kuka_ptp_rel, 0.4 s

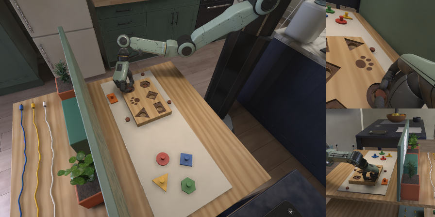R joints 52 47 52 39 -93 -55, 590 -425 37, -6 25 -97, 98 22 0, 8, tips 23 36 129, 24 73 131, 8 52 83, -14 50 73. Torso joints 633. Base. Camera 1073 103 748, -54 -32 -78, -57 82 6

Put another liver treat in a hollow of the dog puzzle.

PTP_REL {A1 0.02, A2 0.10, A3 -0.67, A4 -0.01, A5 0.43, A6 -0.37}
GRIP(5.8)
SET_thumb({thumb_x -0.4, thumb_y -1.9, thumb_z 0.7})
SET_index({index_x 0.0, index_y 1.8, index_z 0.3})
